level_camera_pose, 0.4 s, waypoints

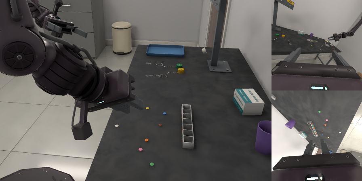R -10 309 484, 53 67 52, -84 45 29, 26. L -247 292 990, 71 7 -70, -64 -37 -68, 110. Camera 464, 0 49 87, 100 1 0
R497577371553567552416545529026 L438573497571507430436463432110

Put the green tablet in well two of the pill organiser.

R502584368541581542414550487026 L438573498571507430436463432110
